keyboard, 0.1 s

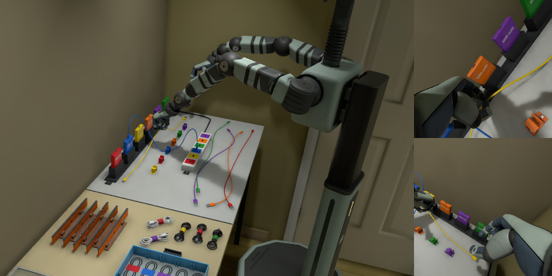R 21 725 1955, -12 89 -44, -97 0 25, 13, tips 13 21 104, 13 57 105, 5 37 62, -8 34 56. L -126 874 1711, -1 100 -2, 94 0 -33, 0, tips 15 -33 91, 16 -44 92, 6 -38 53, -8 -36 47. Base. Camera 945, 4 46 89, 100 -10 0

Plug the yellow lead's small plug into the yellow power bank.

R> x1 L> d4 r16 w13 k1 e4
